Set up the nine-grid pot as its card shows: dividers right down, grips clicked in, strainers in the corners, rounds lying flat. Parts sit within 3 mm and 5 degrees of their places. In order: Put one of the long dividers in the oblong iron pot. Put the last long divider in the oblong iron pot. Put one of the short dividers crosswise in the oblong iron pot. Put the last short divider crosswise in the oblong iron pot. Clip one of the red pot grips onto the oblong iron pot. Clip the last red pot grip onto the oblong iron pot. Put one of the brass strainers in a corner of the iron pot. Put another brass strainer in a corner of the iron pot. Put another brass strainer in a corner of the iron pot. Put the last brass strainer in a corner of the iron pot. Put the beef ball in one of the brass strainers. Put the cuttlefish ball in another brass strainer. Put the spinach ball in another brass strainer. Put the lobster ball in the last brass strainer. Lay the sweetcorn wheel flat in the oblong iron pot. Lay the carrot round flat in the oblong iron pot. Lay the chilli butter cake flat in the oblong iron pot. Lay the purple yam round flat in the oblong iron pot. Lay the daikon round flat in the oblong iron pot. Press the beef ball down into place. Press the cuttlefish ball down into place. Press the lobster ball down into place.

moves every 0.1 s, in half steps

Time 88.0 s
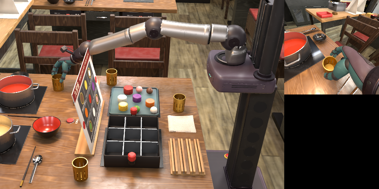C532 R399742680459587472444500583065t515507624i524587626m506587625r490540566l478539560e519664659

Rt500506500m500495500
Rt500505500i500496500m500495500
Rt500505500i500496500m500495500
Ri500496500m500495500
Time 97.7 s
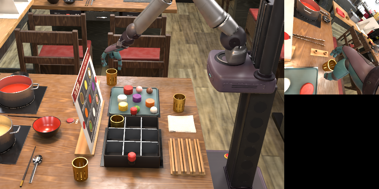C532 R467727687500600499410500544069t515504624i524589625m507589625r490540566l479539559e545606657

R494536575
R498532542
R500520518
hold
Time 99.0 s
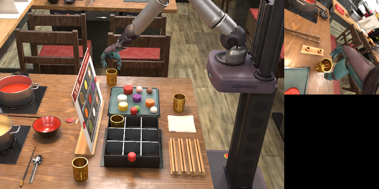C532 R466733697500600500410500543069t515504624i524589625m507589625r490540566l479539559e542611665

hold
hold
R503510500
R503522500501498501500
R503534500
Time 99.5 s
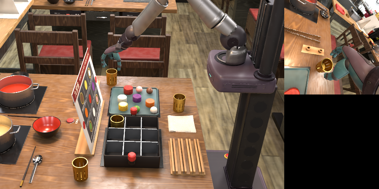C532 R466735697500600500410500543069t515504624i524589625m507589625r490540566l479539559e541612665

R501538501
R501534501
R504528502
R503518500
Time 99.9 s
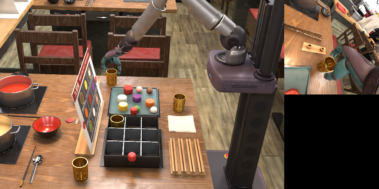C532 R466741697500600500409500542069t515504624i524589625m507589625r490540566l479539559e537616663

hold
hold
Rt500506500i500494500m500495500
hold
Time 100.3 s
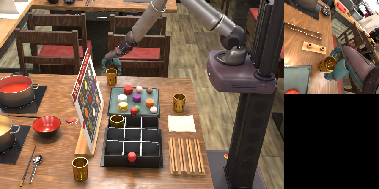C532 R466742697500600501410500543068t515505624i524588625m507588625r490540566l479539559e536617662

Ri500494500m500495500
Rt500505500i500495500m500495500
Rt500505500i500495500m500495500
Ri500495500m500495500
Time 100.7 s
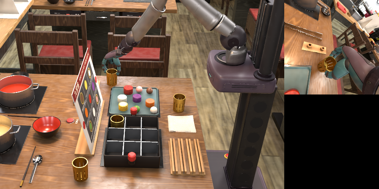C532 R466742697500600501410500543053t515512624i524580625m507581625r490540566l479539559e536617662

Rt500499500i500500501m500495500
Rt500502500i500499500m500499500
Rt501507500i500497500m500498500r500500499l500500499
Rt501511499i500495499m500498499r500500497l500500497
R501494499i500496499
R501476499i499495499m500495499r500500497
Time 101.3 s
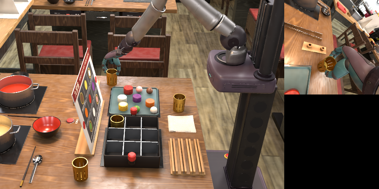C532 R466742697500600501410500543051t515513624i524580625m507580625r490540563l479539557e536617662

R503452497r500500497l501501498
R506418492i499494500l501501498
R511392479r500500497l501501498
R519382456r500500497l500500498
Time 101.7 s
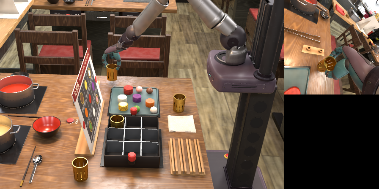C532 R467734696500600501410499543051t515513624i524579625m507579625r490540561l479540555e543610663

R528388438
R532414431499492499500m500496499r500501498l500500498
R531440432499482499500
R530462438499470499500
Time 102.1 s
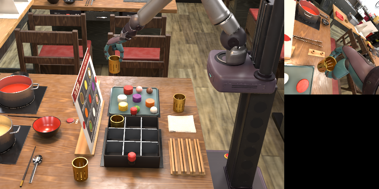C532 R471717687500600500409499541051t515513624i524579626m507579625r491541558l479540553e555598659

R529474439500462500500t500510499r499501499l500501499
R531480429500456500500
R536484417500454500500
R544490399500452500500t500509499r500501499l500501499
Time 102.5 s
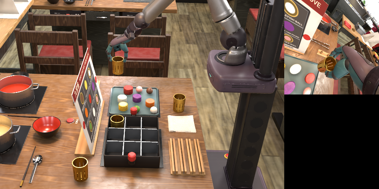C532 R476712674500600501402500518051t515513624i524579626m507579625r490542557l478541551e562594665

R552494384500450500500
R557498371500450500500
R558498367500450500500
R560498366497450500500
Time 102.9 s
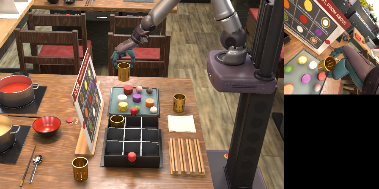C532 R485712655500600501400500491051t514513624i524579626m507579625r490542556l478542551e568592666

R560498366497450500500
R560500366499450499500
R560500366500450500500
R559500364500450500500
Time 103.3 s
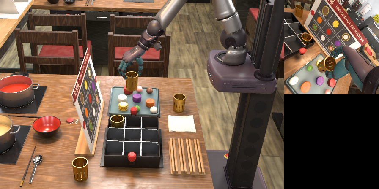C532 R494712633500600501407500463051t514513624i524579626m507579625r490542556l478542551e570591666

R560500366499450499500
R560500366499452499500
R558500370499452499500
R555500381499452501500
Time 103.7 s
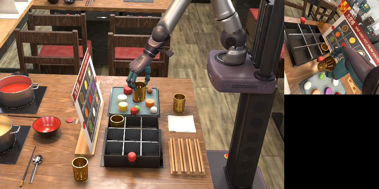C532 R502712614500600501418500442051t514513624i524579626m507579625r490542556l478542551e568591664

R547500396497454500500
R537504418497458500500
R531510435499464499500t502510499r500501500e452536530
R529526442500474500500
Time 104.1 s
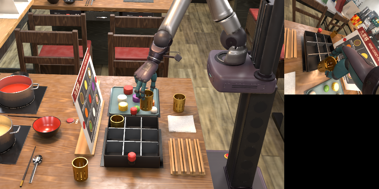C532 R510713597500600500437500422051t514513624i524579626m507579625r490542556l478542551e562595667

R527542443
R522552453
R515552468
R506536486
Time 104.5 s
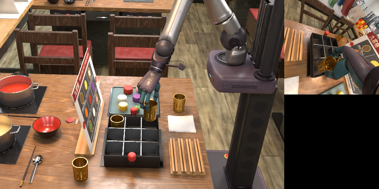C532 R514720589500600501443500418051t515513624i524579626m507579625r490543556l478542551e557596654

R503520497
hold
Rt500509499
hold
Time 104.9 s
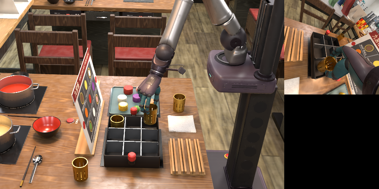C532 R514723588500600500442500418051t515513624i524579626m507579625r490543556l478542551e556596649

hold
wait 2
R501498504
hold
hold
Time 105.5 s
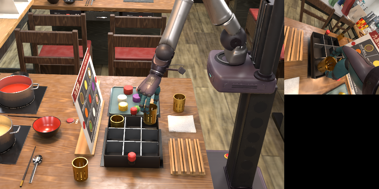C532 R514723588500600500442500418051t515513624i524579626m507579625r490543556l478542551e557596649

R503498503
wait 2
R500514500497500500500
R500530500
R500552500496500498500
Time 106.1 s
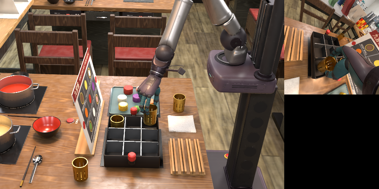C532 R514725588500600500442500418051t515513624i524579626m507579625r490543556l478542551e555597648

R501564499497500500500
R501562501
R501554501
R501542501e478524458
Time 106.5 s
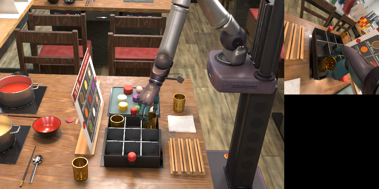C532 R514735588500600498442499418051t515513624i524579626m507579625r490543556l478542551e549603640

R503532503
R501520501
hold
hold
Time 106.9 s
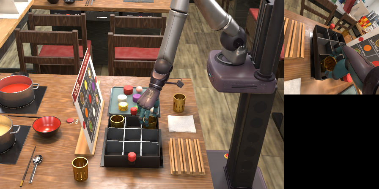C532 R514739588500600499442499418051t515513624i524579626m507579625r490543556l478542551e547605636

hold
Rt500507500i500496500m500497500
Rt500502500i500499500m500499500
Rt500499500i500501500m500501500
Rt500497500i500503500m500503500
Rt500495500i500505500m500505500
Rt500493500i500508500m500507500r500498503l500498504
Rt500496500i500506500r500497504l500499503
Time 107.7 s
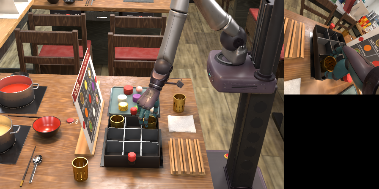C532 R514739588500600499442499418061t515508624i524585626m507584625r490543557l478542551e547605636

Ri500503500r500498507l501498506
R503496503l500500503
R504478504r500500504l500500503
R509460510t500498500i500502500m500502500r500500502l500500502
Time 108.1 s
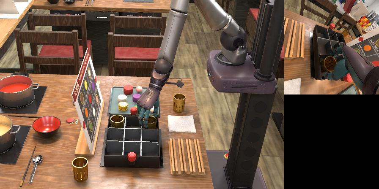C532 R514739588500600499442499418066t515506624i524588626m507588625r490540563l478540557e547605637

R528450537500494500500r500500502
R552454567500488500500t500499500r500500502
R573468596500480500500l500500501
R586482611500478500500
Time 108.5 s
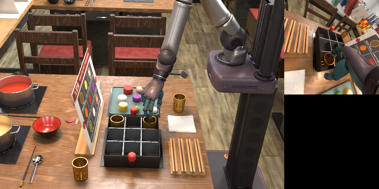C532 R518732594500600499445499416070t515504624i524589626m507589625r490540566l478540558e553599648

R591494617501476499500
R594498620501474499500l501499501e541482584
R594500620501472499500e544484573
R594502620501470499500
